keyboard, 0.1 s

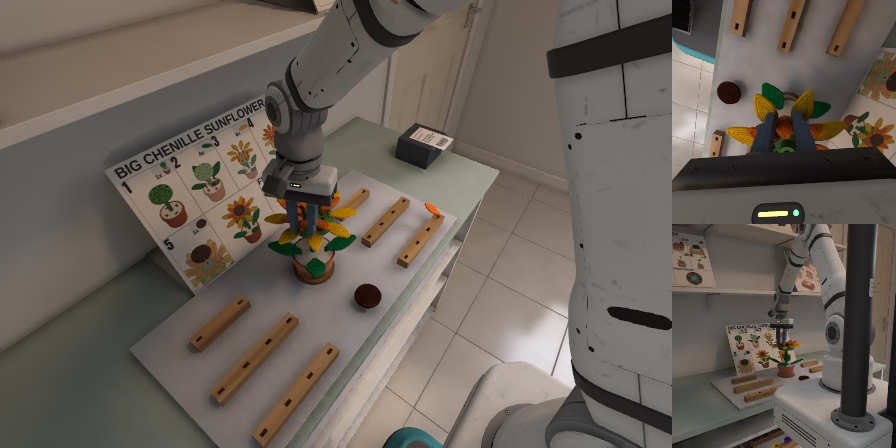R -51 447 435, -1 100 -6, -97 1 23, 21. Base. Camera 644, 1 71 70, 100 -2 0

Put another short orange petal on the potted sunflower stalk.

> x21
